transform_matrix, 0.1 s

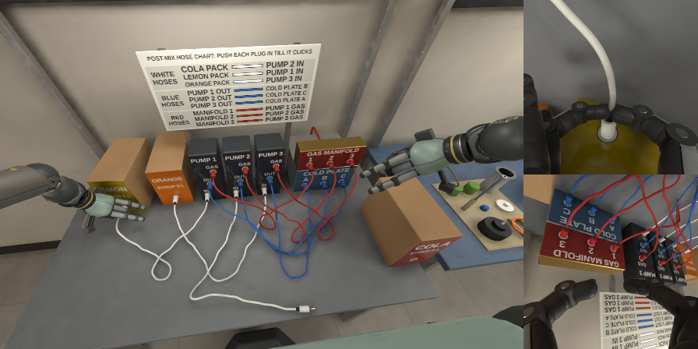R 490 -390 330, 54 38 -75, -57 82 0, 25, tips 0 -22 129, 23 102 129, 0 20 130, -23 103 129. L 608 454 44, 19 -21 -96, 10 98 -19, 0, tips 0 9 128, 23 -88 141, 0 -8 131, -23 -78 145. Base. Camera 128 -10 739, 66 -9 -74, -13 -99 0
right matrix: -0.616 -0.573 0.541 0.490 -0.432 0.819 0.377 -0.390 -0.659 -0.001 -0.752 0.330; gripper: 0.025; thumb: 0.000 -0.022 0.129; index: 0.023 0.102 0.129; middle: 0.000 0.020 0.130; ring: -0.023 0.103 0.129
left matrix: -0.978 0.098 0.186 0.608 0.059 0.977 -0.206 0.454 -0.202 -0.191 -0.961 0.044; gripper: 0.000; thumb: 0.000 0.009 0.128; index: 0.023 -0.088 0.141; middle: 0.000 -0.008 0.131; ring: -0.023 -0.078 0.145
base: 0.000 0.000 0.000

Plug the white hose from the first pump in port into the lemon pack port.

right matrix: -0.616 -0.573 0.540 0.492 -0.431 0.819 0.377 -0.390 -0.659 0.000 -0.752 0.329; thumb: 0.000 -0.023 0.129; index: 0.023 0.103 0.129; middle: 0.000 0.021 0.130
left matrix: -0.975 0.108 0.195 0.613 0.066 0.975 -0.210 0.452 -0.212 -0.192 -0.958 0.045; thumb: 0.000 -0.011 0.113; index: 0.023 -0.088 0.140; middle: 0.000 0.023 0.103
base: 0.000 0.000 -0.001
